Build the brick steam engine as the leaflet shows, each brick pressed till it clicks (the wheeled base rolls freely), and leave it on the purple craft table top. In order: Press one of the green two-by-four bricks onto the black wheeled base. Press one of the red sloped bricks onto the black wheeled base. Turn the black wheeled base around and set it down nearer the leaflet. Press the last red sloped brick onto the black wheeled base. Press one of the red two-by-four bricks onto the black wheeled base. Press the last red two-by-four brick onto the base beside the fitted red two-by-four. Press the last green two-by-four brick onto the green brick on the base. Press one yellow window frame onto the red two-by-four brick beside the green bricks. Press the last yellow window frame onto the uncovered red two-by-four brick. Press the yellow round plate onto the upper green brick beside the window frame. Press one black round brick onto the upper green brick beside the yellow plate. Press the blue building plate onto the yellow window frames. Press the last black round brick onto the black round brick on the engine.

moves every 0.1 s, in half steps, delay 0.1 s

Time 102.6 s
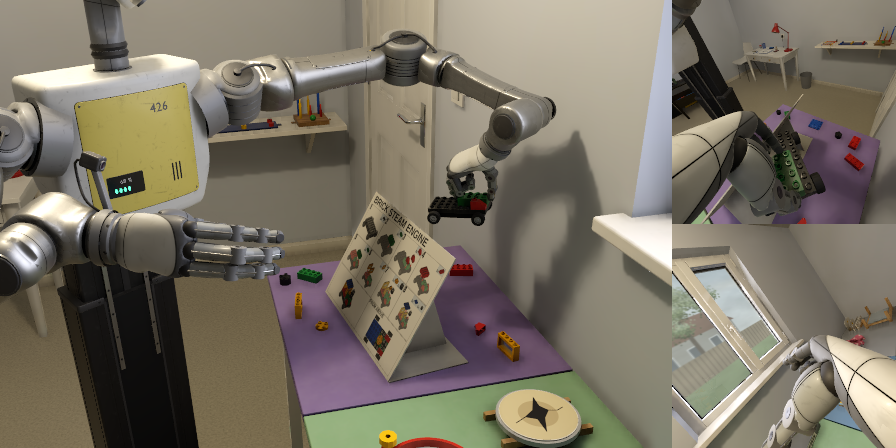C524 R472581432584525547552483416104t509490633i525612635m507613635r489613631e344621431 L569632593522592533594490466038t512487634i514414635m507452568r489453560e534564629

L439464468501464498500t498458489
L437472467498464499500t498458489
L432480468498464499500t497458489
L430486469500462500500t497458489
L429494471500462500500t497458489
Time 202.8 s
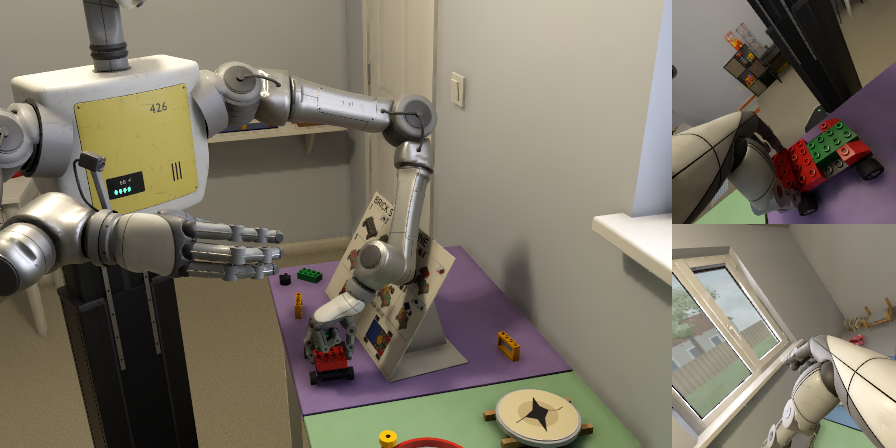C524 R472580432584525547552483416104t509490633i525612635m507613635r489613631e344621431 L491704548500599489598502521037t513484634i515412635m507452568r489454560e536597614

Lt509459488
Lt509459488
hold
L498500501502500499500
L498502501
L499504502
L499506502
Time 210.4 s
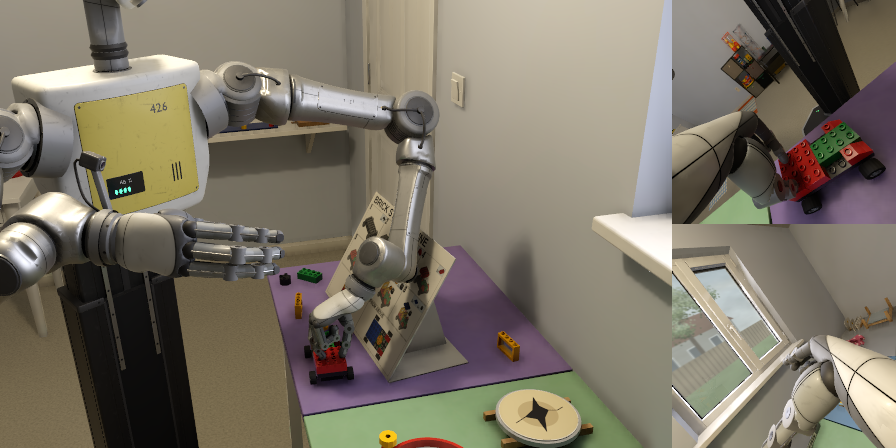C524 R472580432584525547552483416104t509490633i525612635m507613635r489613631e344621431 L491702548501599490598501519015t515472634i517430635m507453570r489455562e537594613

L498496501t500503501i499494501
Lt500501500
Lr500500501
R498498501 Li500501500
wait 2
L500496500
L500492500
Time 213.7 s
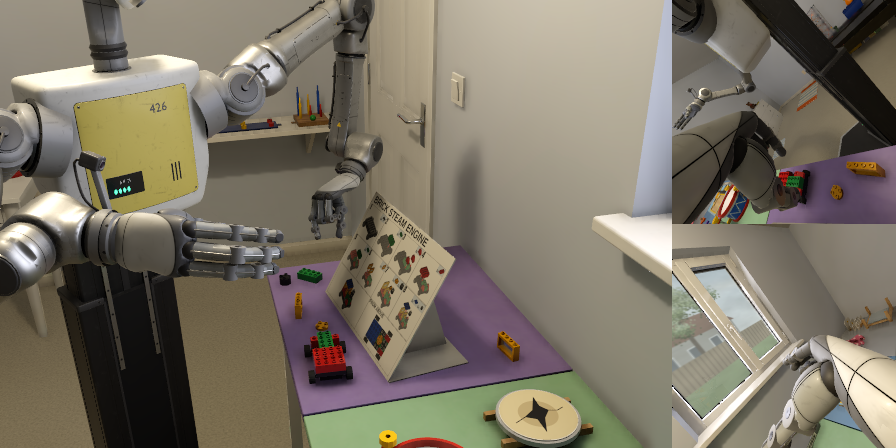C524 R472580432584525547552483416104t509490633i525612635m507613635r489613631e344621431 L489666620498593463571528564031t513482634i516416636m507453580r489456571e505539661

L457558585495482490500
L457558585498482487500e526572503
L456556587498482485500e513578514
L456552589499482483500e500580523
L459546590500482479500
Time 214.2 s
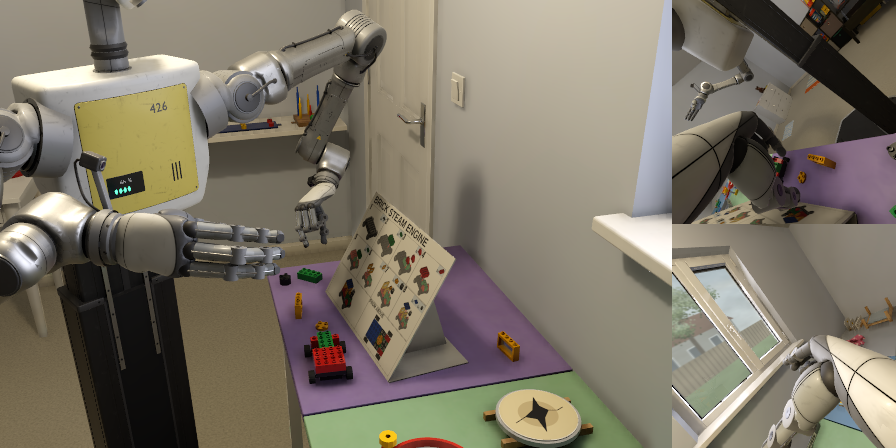C524 R472580431584525547552483416104t509490633i525612635m507613635r489613631e344621431 L479681643514590459561525575031t513482634i516416636m507453580r489456571e511557662

L460542588502482478500
L461540586505482474500
L464542581508484473500
L471552556509488477500
L478562525507490483500
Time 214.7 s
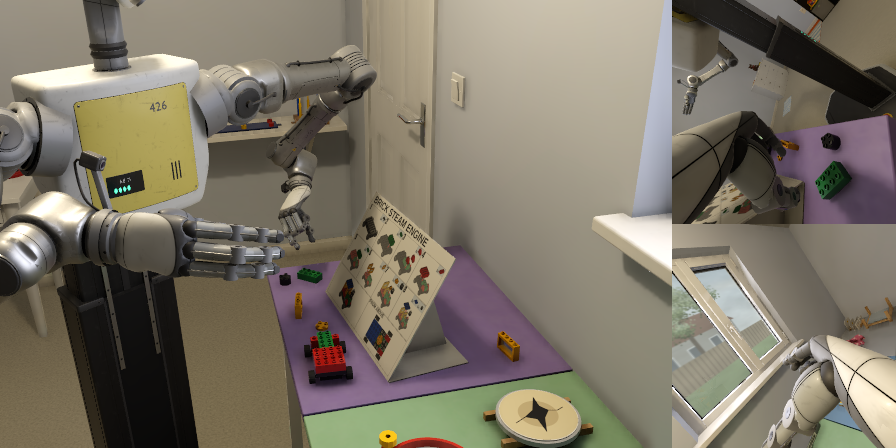C524 R472580432584525547552483416104t509490633i525612635m507613635r489613631e344621431 L470692666538586465553510584031t513482634i516416636m507453580r489456571e506579669

L490556499505494489500
L499542483e497540495
L501524484e504520493
hold
hold
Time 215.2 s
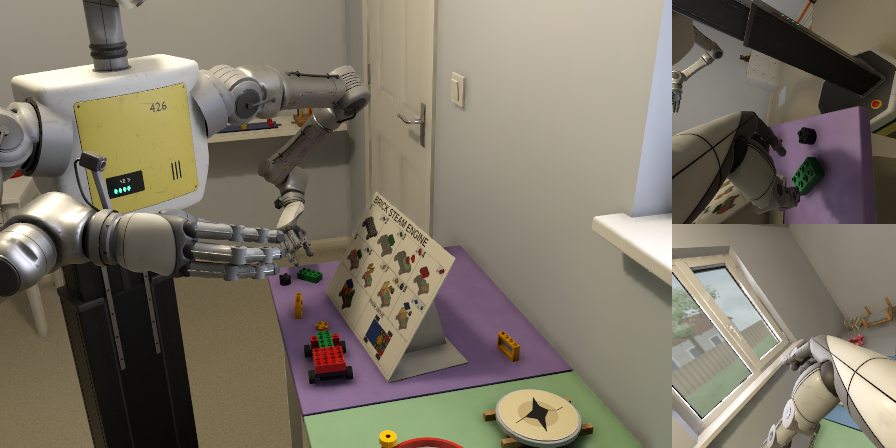C524 R472580431584525547552483416104t509490633i525612635m507613635r489613631e344621431 L469704666545584469550505586031t513482634i516416636m507453580r489456571e502592671

hold
hold
hold
hold
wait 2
L506520493t501495500i500504500
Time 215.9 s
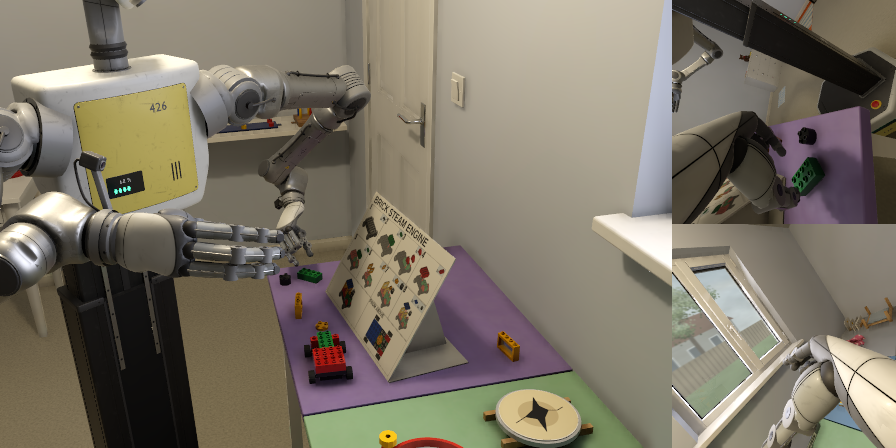C524 R472580432584525547552483416104t509490633i525612635m507613635r489613631e344621431 L469704666545584469550505586031t513482634i516416636m507453580r489456571e502591671

L513540489t501494500i500506500
L514544487i500506500
L511534491t501496500i500506500
L509524492t501497500i500506500
L506516495500500500500t501497500i500506499
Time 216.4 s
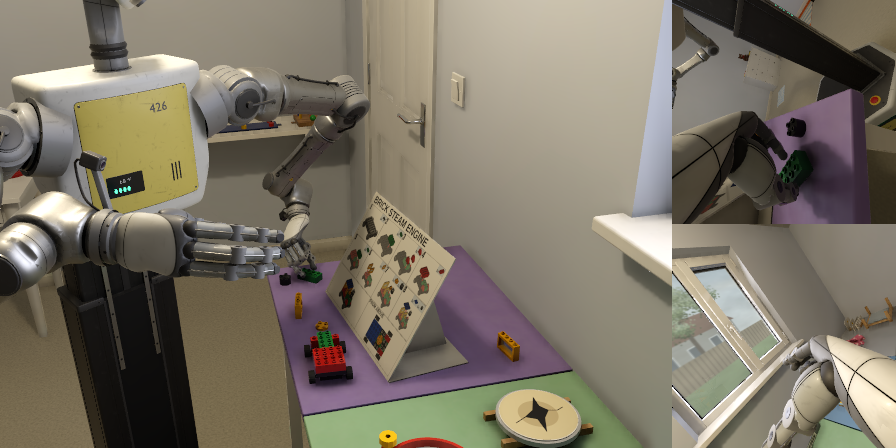C524 R472580432584525547552483416104t509490633i525612635m507613635r489613631e344621431 L473713663545584469550505586020t514475634i516424636m507453580r489456571e502597670

Lt501496500i500506499
Lt500499500i500506500
Lt501493498i501507498
Lt502477493i503521492m500500497r500500497
Lt504463486i506533485
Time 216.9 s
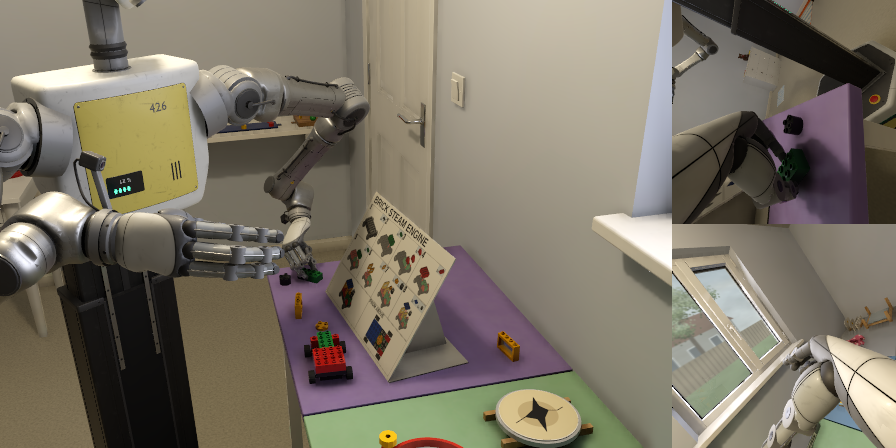C524 R472580432584525547552483416104t509490633i525612635m507613635r489613631e344621431 L473714663545584469550505586015t515473634i516430635m507453579r489456571e502599669

Lt505461484i507535483m500500496r500500497
Lt504461484i507536483m500500497r500500497
Lt504461484m500500497r500500497
Lt504462484m500500497r500500497
Lt504462484m500500497r500499497
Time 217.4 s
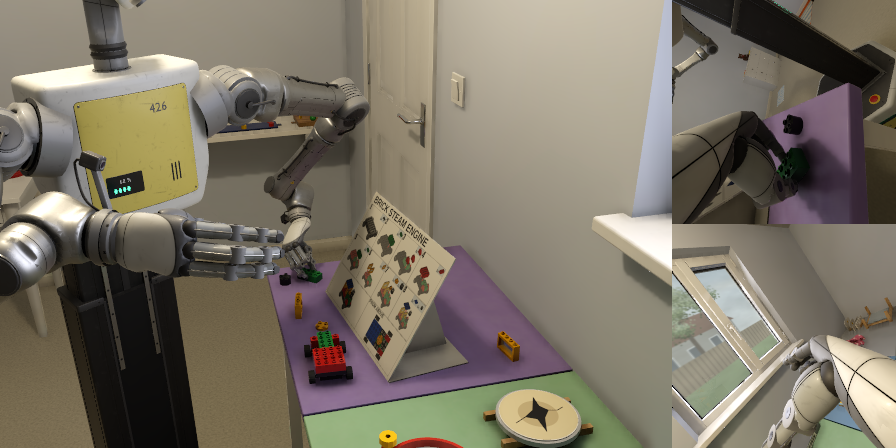C524 R472580432584525547552483416104t509490633i525612635m507613635r489613631e344621431 L473714663545584469550505586014t515471634i517431635m507453574r489456566e502599669

L498494499t504462484m500500497r500499497
L500474494t504462484m500500497r500499497
L500452485t504462484m500500497
L502434471496506501500t504462484m500499497r500499498
L502426457491516504500t504462484e531434486
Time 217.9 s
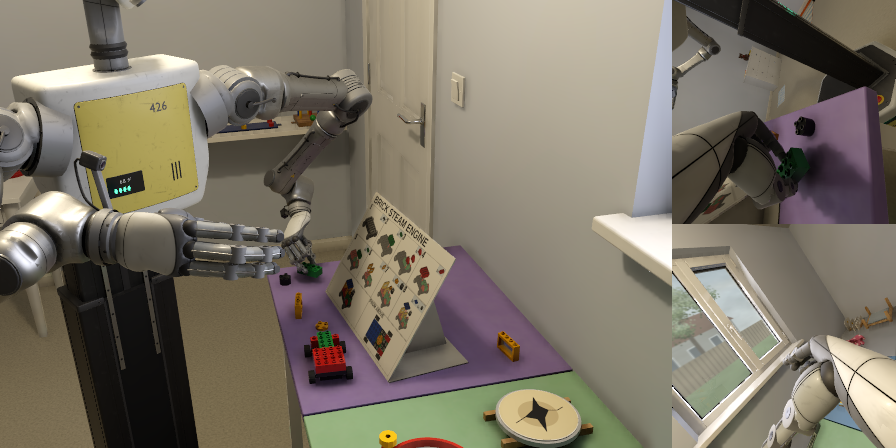C524 R472580432584525547552483416104t509490633i525612635m507613635r489613631e344621431 L474707661545584469550505586014t515471634i517430635m507453569r489455561e503593669

L499436446486524504500t504462484r499498499
L495452436484530504500t504462484
L492462427486532504500t504462484
L491464423490534505500t504462484
L490466418493534504500t504462484
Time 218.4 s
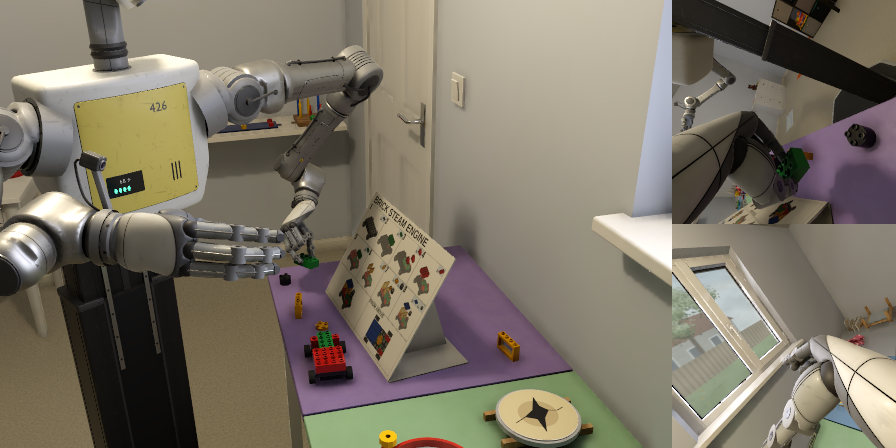C524 R472580432584525547552483416104t509490633i525612635m507613635r489613631e344621431 L473693644532581451569515571014t515471634i517430635m507452568r488453560e510579666

L493468415495534503500t504462484
L500476413498534499500t504462484
L507486410501534498500t504462484
L522498409502532499500t504462484
L539504407503528497500t504462484
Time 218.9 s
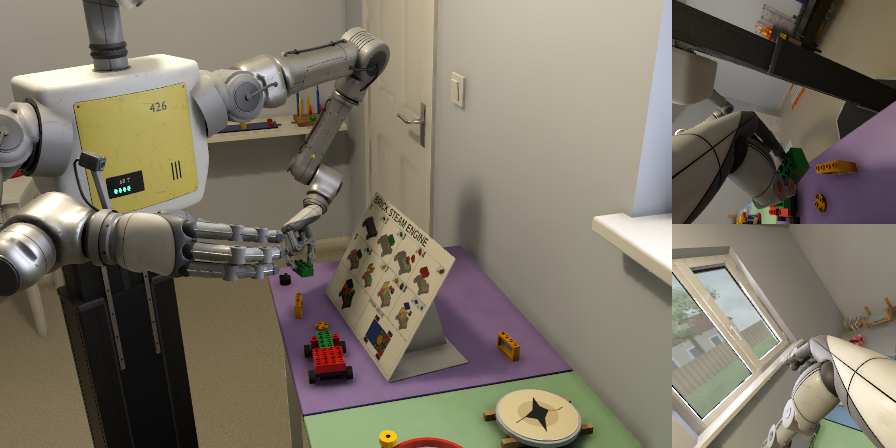C524 R472580431585525547552483416104t509490633i525612635m507613635r489613631e344621431 L473688620516581443587516547014t515471634i517430635m507452568r488453560e514567662

L544502404504526495500t504462484
L542498404504524493500t504462484
L541496401505522491500t504462484
L539496401505522491500t504462484e531510463
L536500398505520491500t504462484
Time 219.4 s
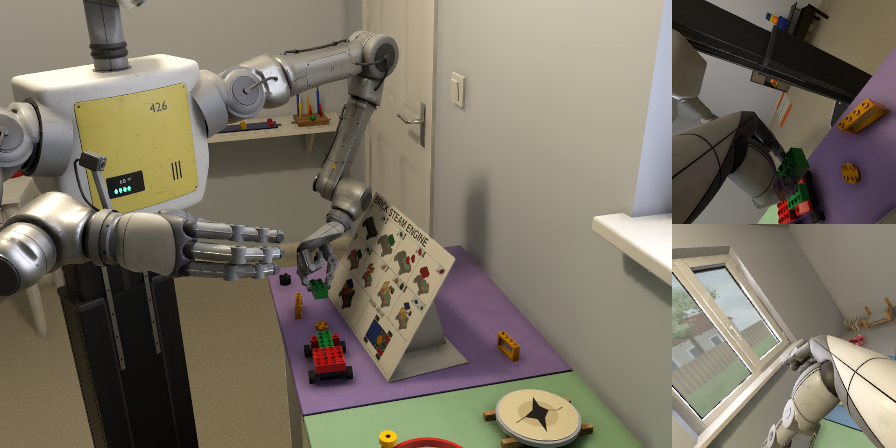C524 R472580432584525547552483416104t509490633i525612635m507613635r489613631e344621431 L484688594507583444596509526014t515471634i517430635m507452568r488453560e518566656

L529510398504516493500t504462484
L509530411t504462484
L490544426501502498500t504462484
L484546447t504462484
L485536466t503462484
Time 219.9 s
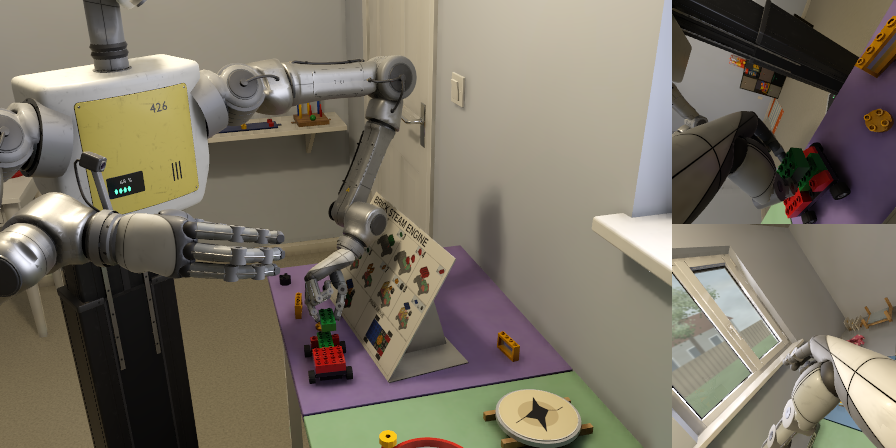C524 R472580431584525547552483416104t509490633i525612635m507613635r489613631e344621431 L488695571505584446599504517014t515471634i517430635m507452568r488453560e527578644

L490518485500500500500t503462484
L495504496t503462484
Lt503462484i507537482
Lt503462484
Lt503462484
Lt503462484
Lt503462484
L499498502t503462484
Lt503462484
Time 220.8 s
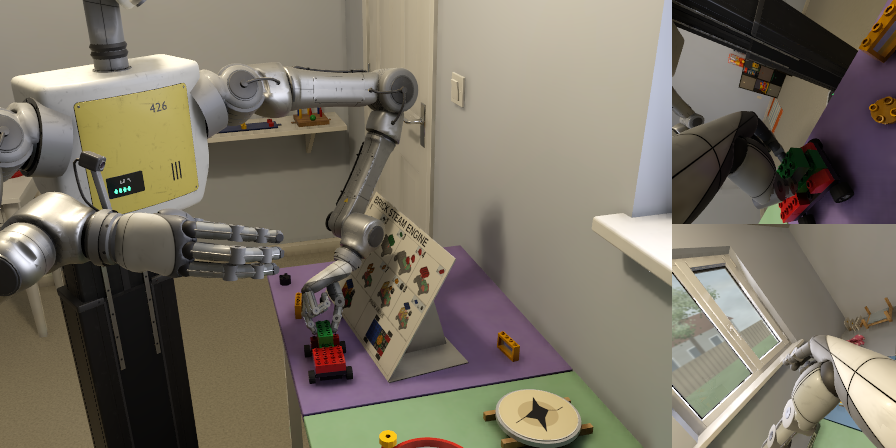C524 R472580431584525547552483416104t509490633i525612635m507613635r489613631e344621431 L486699567505584446599504517014t515471634i517430635m507452568r488453560e528585641

Lt503462484
Lt503462484
Lt503462484
L498500501t503462484
L498504501t503462484
L498506501t503462484
L498504501t503462484
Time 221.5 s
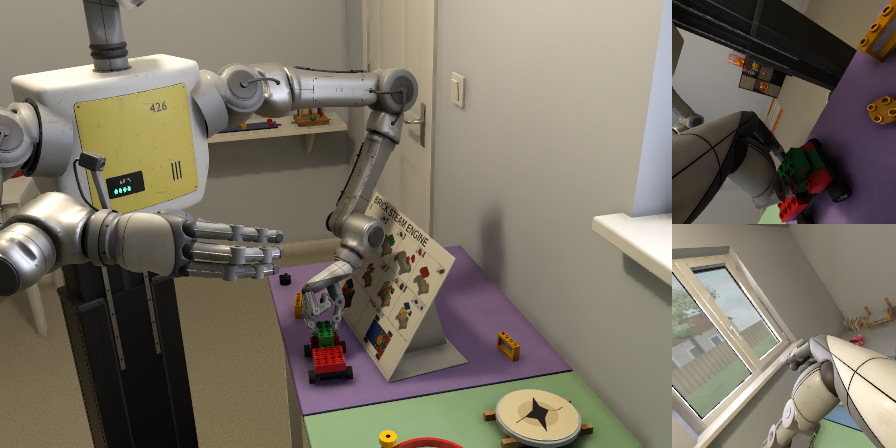C524 R472580431584525547552483416104t509490633i525612635m507613635r489613631e344621431 L487700568505584446599504517014t515471634i517430635m507452568r488453560e528585641

L498502501t503462484
L498504501t503462484
L498504501t503462484
L498504499t503462484
L498506499t503462484
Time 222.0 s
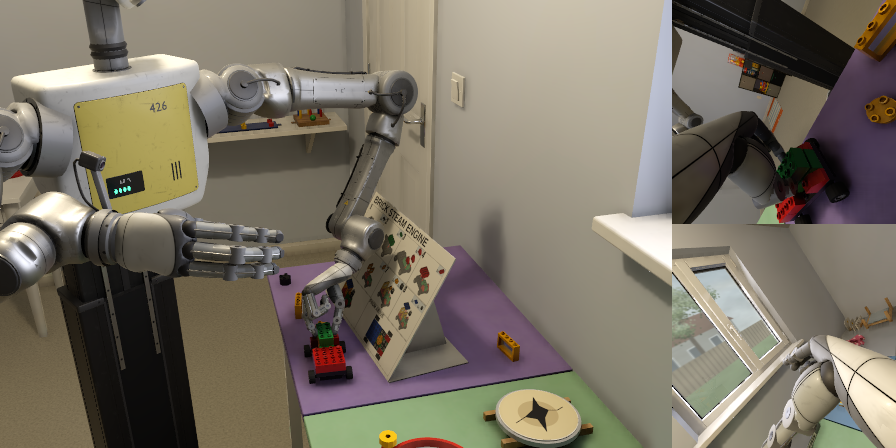C524 R472580431584525547552483416104t509490633i525612635m507613635r489613631e344621431 L486701568505584446599504517014t515471634i516431635m507452568r488453560e528586641

Lt503462484
Lt503462484
Lt503462484
Lt503462484
L499508502t503462484
L499512502t503462484
L499516502t502462484
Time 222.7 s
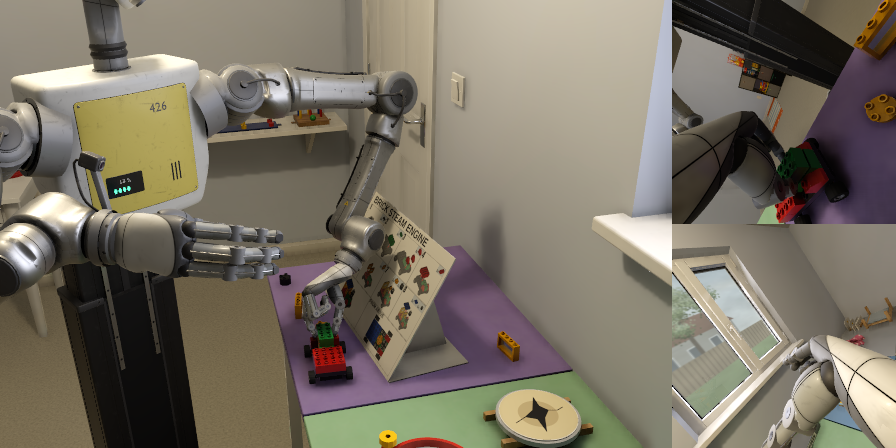C524 R472580431584525547552483416104t509490633i525612635m507613635r489613631e344621431 L487701568505583445599504516014t515471633i516430635m507452568r488453560e528586641

L499520502t502462484
L499520502502500499500t504462484
L501518504t504462484
Lt504462484
Lt504462484
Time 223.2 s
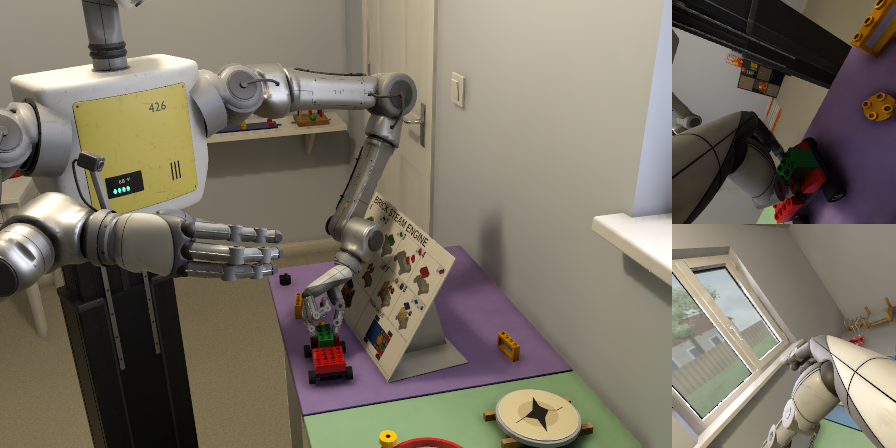C524 R472580431585525547552483416104t509490633i525612635m507613635r489613631e344621431 L487702568506583445599504516014t515471633i516430635m507452568r488453560e528587641

Lt504462485
L501518502t504462485
Lt504462484
L499514502t502480494i504520493
L499508502t500501500i500501500
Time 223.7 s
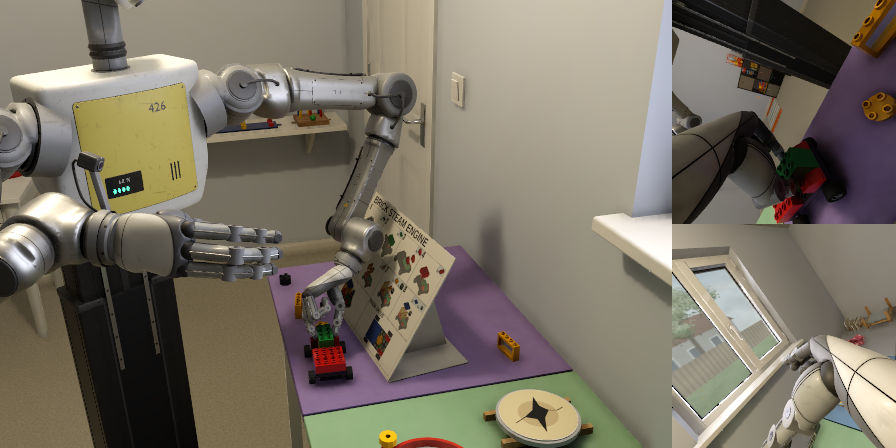C524 R472580431585525547552483416104t509490633i525612635m507613635r489613631e344621431 L487702568506583445599504516014t515471633i516430635m507452568r488453560e528587641

L498504501i500499500
L498498501499500502500
L498494501t500499500i500500499
L498494501t500500499i500499500
L494484505t499504499i500496500m500500501
